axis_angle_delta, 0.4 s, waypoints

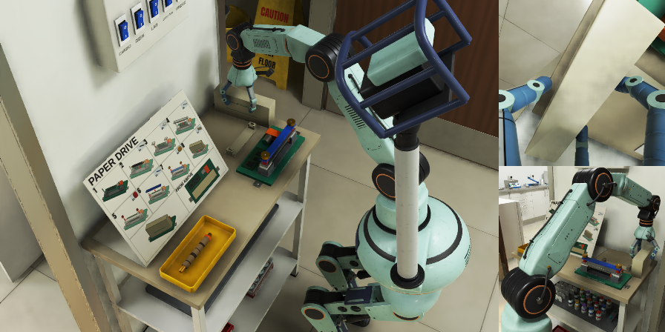R 516 -229 73, 0 0 -100, 13 99 0, 84, tips 0 -50 146, 43 25 146, -43 25 146. Base. Camera -7 1120 1272, 24 -65 -72, -94 -34 0

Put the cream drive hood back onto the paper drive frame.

position: 0.0 0.0 0.0; gripper: 4.5; thumb: 0.0 1.7 -0.8; index: -1.1 -0.6 -0.4; middle: 1.0 -0.6 -0.4
